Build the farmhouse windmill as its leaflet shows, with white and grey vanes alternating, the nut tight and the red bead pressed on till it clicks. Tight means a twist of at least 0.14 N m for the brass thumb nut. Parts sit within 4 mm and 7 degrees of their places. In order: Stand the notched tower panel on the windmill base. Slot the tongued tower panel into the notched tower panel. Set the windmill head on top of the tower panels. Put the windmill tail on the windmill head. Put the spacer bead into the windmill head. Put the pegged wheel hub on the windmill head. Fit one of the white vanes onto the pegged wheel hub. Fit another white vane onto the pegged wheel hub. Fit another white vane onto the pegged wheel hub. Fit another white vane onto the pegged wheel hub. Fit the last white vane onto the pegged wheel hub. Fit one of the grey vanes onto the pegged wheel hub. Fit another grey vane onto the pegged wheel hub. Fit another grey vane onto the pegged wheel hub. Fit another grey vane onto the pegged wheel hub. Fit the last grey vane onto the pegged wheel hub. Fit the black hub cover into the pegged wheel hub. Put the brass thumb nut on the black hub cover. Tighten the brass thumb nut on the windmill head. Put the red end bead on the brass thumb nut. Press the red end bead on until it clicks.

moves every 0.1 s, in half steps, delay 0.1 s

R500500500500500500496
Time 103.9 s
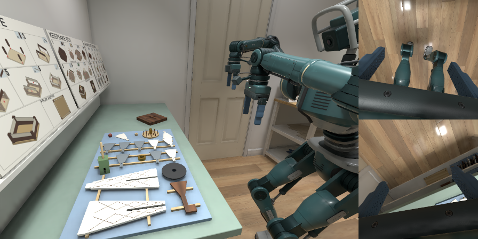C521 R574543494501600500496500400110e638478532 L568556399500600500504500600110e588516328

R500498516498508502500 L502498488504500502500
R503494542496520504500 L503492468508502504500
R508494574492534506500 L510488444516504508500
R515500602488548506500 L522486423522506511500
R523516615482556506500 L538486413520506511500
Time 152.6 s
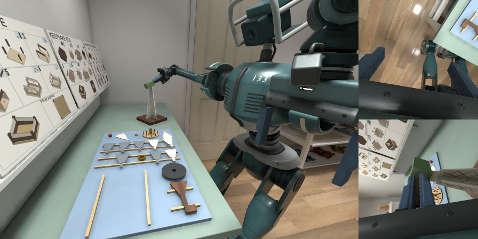C521 R452544539437536431484581557007e548539535 L546543309500600500452500588110e607521281

R502506500
R502504502
R504500504
R504502504494500506500
R504504504488500512500
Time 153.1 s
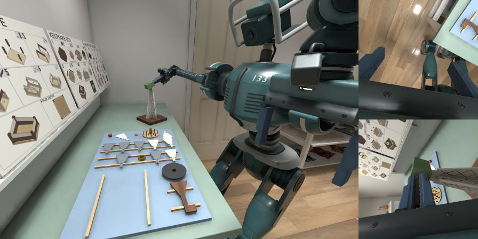C521 R453545539437535431483581556007e548539535 L546543309500600500452500588110e607521281

R502506504484500514500
R502504504486500512500
R504504504486500512500
R504506504486500514500
R502506502484500514500
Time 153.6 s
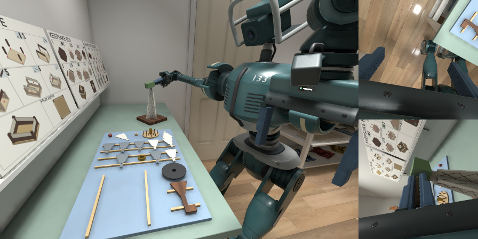C521 R454546540434520428474585546007e548546534 L546543308500600500452500588110e607521281

R502506502486500512500
R504506504486500512500
R502506502488500510500
R500508500
R500508498
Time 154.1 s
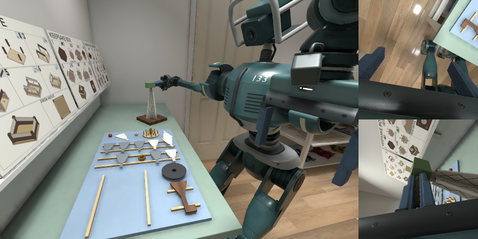C521 R454548541433502426464587535007e548553532 L546543309500600500452500588110e607521281

R500508500
R500508500
R500508500
R500510500
R500510500
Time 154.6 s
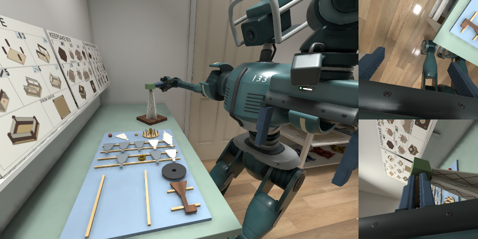C521 R454550541433502426464587535007e547554532 L546543309500600500452500588110e607521281

R500506500
R500502500
hold
hold
R500502500500500500523
hold
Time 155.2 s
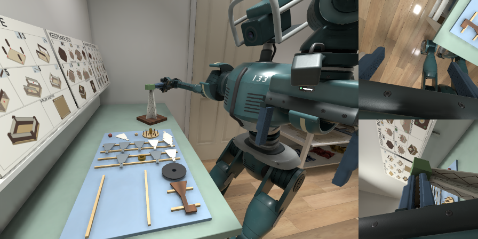C521 R454551541433501426464587534008e547554532 L546543308500600500452500588110e607521281

hold
hold
hold
hold
R504500504
R512500512
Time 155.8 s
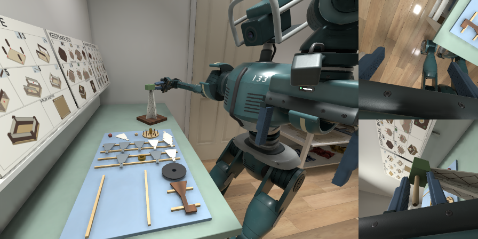C521 R455552541433501426464587535030e547554532 L546543309500600500452500588110e607521281

R523500523
R531500533
R535500537
R537500539
R523488539500500502503
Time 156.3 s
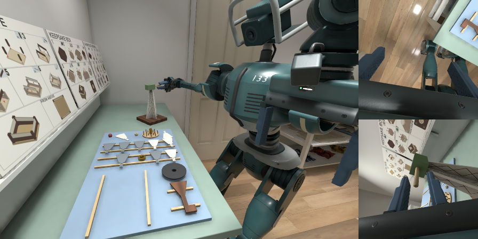C521 R462552549433501426464587535030e548552532 L546543309500600500452500588110e607521281

R495470538498502504500
R457450529494504506500
R424430518490504508500
R406418503488504508500
R398412491486504508500
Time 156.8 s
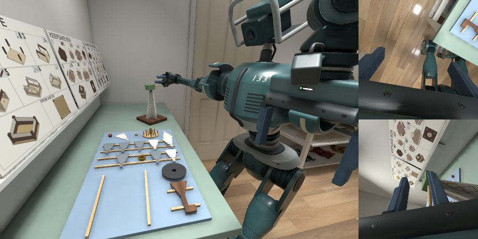C521 R453539556431494428460586531033e535545534 L546543309500600500452500588110e607521281

R399414481484502508500
R401414471484500506500
R405418459482500504500
R409422446482500502500
R414428436482498500500
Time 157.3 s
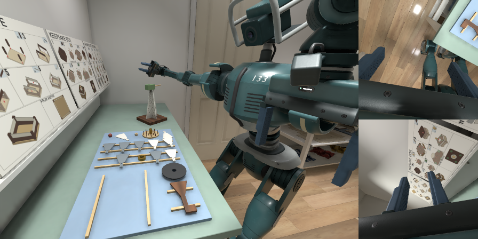C521 R429519549431482430456588520033e514535529 L546543308500600500452500588110e607521281

R416434426480496497500
R422442418480496495500
R428448408482494494500
R433454400482494492500
R437462396484494488500
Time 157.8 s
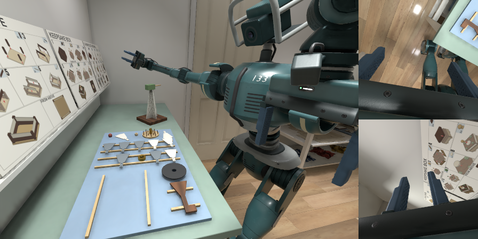C521 R406501526434471431459591501033e506531526 L546543309500600500452500588110e607521281

R443470389484494486500
R451476385484494486500
R457484381486492486500
R461490379486492484500
R465496375488494482500
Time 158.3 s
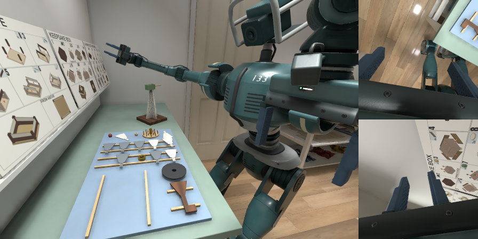C521 R392494495434469431471595485033e502528523 L546543309500600500452500588110e607521281

R473502373487494480500
R479508373489494478500
R483516374491494478500e475482479
R489520374491494478500e473478477
R495524374493494478500
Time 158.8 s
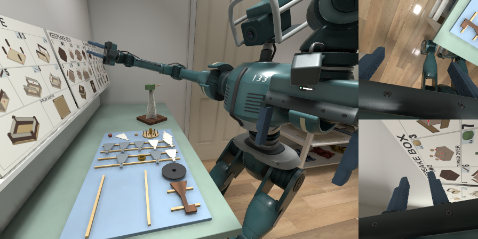C521 R386497460433475430491596474033e495525519 L546542309500600500452500588110e607521281

R499530374495494476500
R503536374495494474500
R509540378497496474500
R515544380499496474500
R521548379499496474500
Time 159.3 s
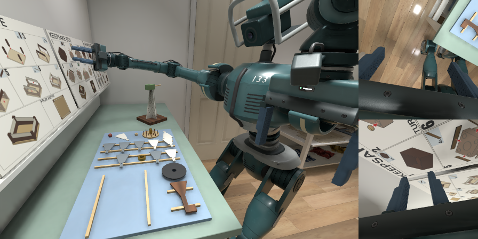C521 R387505430432486428512595471033e487520511 L546543309500600500452500588110e607521281

R525554383501498474500
R531558385503498474500
R535560389503498472500
R541564391505498472500
R545566395507498472500
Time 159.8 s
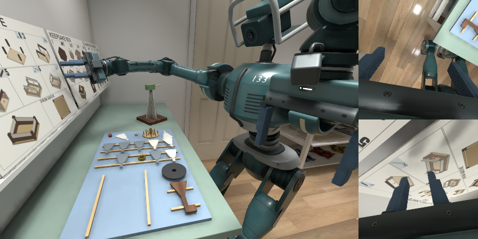C521 R396521396432506427538588473033e479517499 L546543309500600500452500588110e607521281

R551570399509498472500
R555572402509498472500
R562574408511498470500
R566574414513498470500
R574576418515500472500
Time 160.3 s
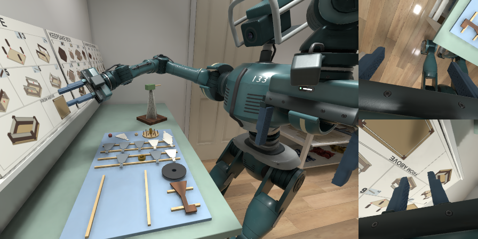C521 R412540370439531427561577481033e472513482 L546543309500600500452500588110e607521281

R578580422517500472500
R582580428519500471500
R588580436521500469500
R593580443521500469500
R597580449523498471500e502492420
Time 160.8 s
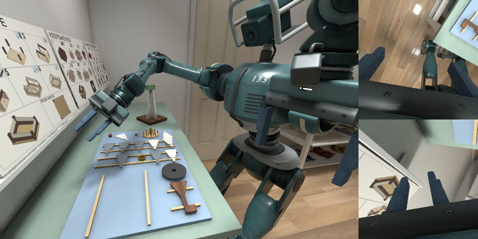C521 R434561351450558435579561493033e469510462 L546543309500600500452500588110e607521281

R601578457527498471500
R607574465529498471500
R613572475531498471500
R618570483533498471500
R618564491535498471500e520510423
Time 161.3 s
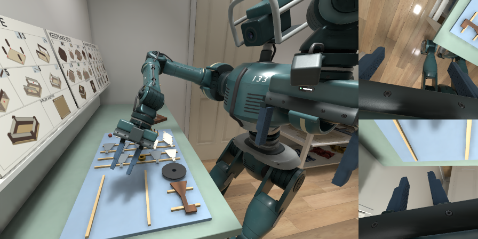C521 R463581343470583454592538508033e471510440 L546543308500600500452500588110e607521281

R624560501539496471500e524512423
R598542505531496479500
R550520505516498490500
hold
hold
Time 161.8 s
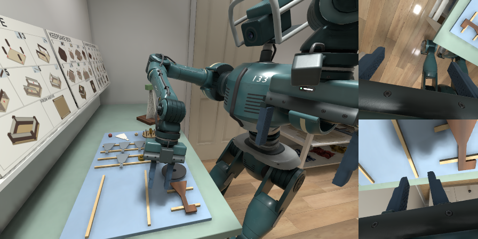C521 R486592343486596476597518517033e475513425 L546543308500600500452500588110e607521281

hold
hold
R552516511518496490500
R603532523535494479500
R601542523535494479500e526524443
R567544518526494485500
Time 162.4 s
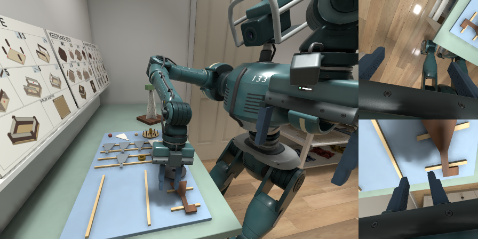C521 R496595346494599488597509521033e477516420 L546543309500600500452500588110e607521281

R532542511514496494500
R510532504
R502518500
hold
R498500500
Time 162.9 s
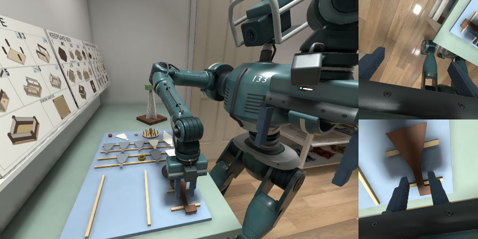C521 R505604348500600500597500524033e480521414 L546543308500600500452500588110e607521281

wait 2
R500500500
R500502500 L502492500498500496500e500482502
R500508500500500498500 L508476498496500488500e498450508
R500512502 L514464498496500482500e500428514
R500512502 L516462498495498480500e505420520
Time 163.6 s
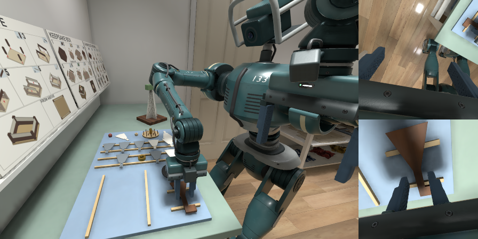C521 R505605348500600500597500524033e480521414 L546541308502600499452502588110e607516282

R500512500 L514462496496498484500e507422526
R500516500 L498468498500500504500e518456518
R500520500 L480478505507502528500e528498505
R500514500 L482488504509500526500
R500506500500500500467 L492496502504500512500
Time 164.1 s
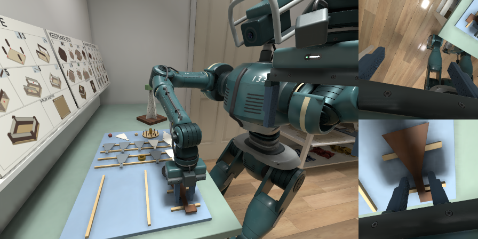C521 R505609349501600500597499524033e480524413 L547532308505600498452504588110e611503286

hold
hold
hold
hold
hold
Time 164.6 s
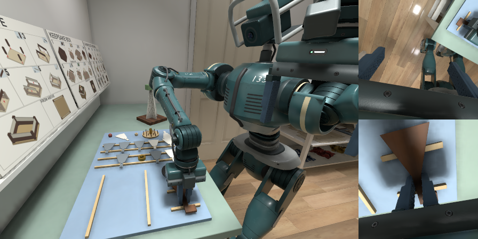C521 R505610349501600500597499524013e480524413 L546531309500600500452500588110e612504286

R500498500
R500488500
R500474502500498500500
R490448512490486498500
R479422527480472497500e464452575
R471402539472460497500e457446607
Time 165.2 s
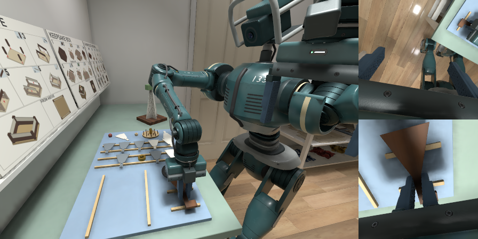C521 R504604349501600497596500528013e478521417 L546531308500600500452500588110e612504286

R469394545466454499500e461454623 L500500500
R467394545464454503500
R467392545464454505500
R467390547462454509500
R467390547462454511500
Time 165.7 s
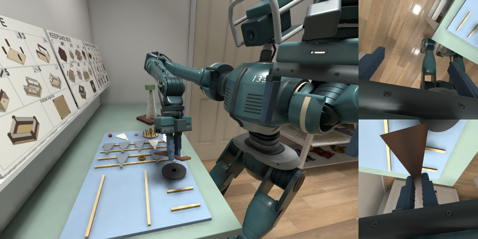C521 R496579359507595471580512558013e469511449 L546531309500600500452500588110e612504286

R465390547460456513500e509506622
R465392547460458515500e517510610
R473410539466466515500e518512586
R481436529476476513500
R490466512488488508500
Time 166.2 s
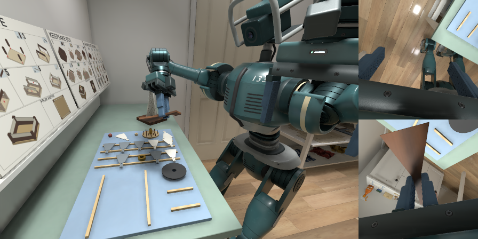C521 R487548373515579441547547575013e471513479 L546531309500600500452500588110e612504286

R496488504496496502500
hold
hold
hold
B500499500
B499496500
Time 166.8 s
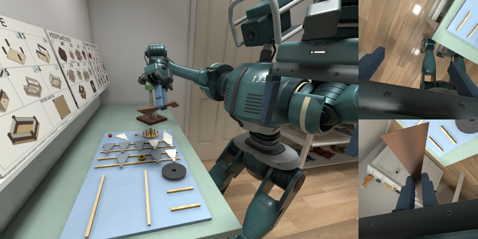C521 R485543375516576437542552574013e472514483 L546531309500600500452500588110e612504286

B498493500
B497490500
B496487500
B495484500
B494481500
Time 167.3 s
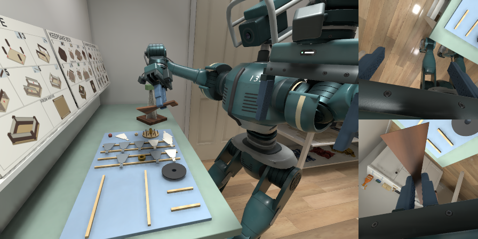C521 R484543379516577438542552574013e471514487 L545531313500600500452500588110e611504290

B494479500
B493477501
B492474501
B492472500
B491469500
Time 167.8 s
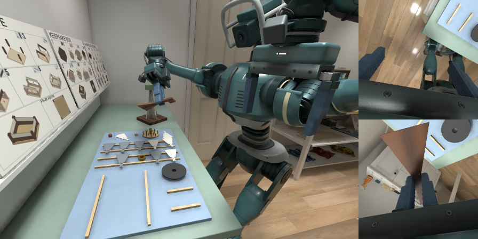C521 R482543390516577438542552574013e468514499 L543531324500600500452500588110e609504302

B491468500
B490466501
B489465500
B489463500
B489462500
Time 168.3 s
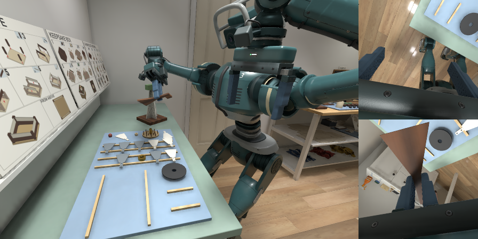C521 R478543408516577438541552575013e464514517 L539531342500600500452500588110e605504320

B489461501
B488460501
B488460501
B488460500
B488461500
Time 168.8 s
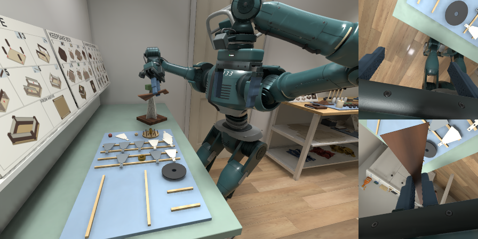C521 R473543430516576438541552575013e459514538 L534531364500600500452500588110e600504341

B488460500
B488460501
B489461501
B489462500
B489464500
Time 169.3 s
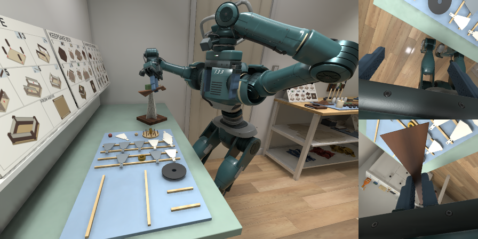C521 R469543449516576438541552575013e455514559 L530531384500600500452500588110e596504363

B489465500
B490466500
B491468500
B491470501
B492472501
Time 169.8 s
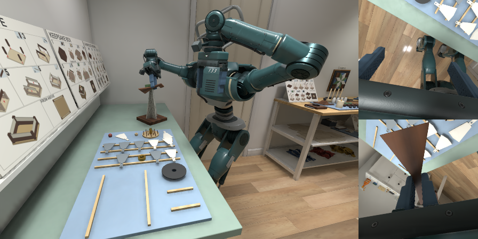C521 R465543469516576438541552575013e450514578 L526531403500600500452500588110e592504382

B493474500
B493477500
B493479500
B494482500
B496484500
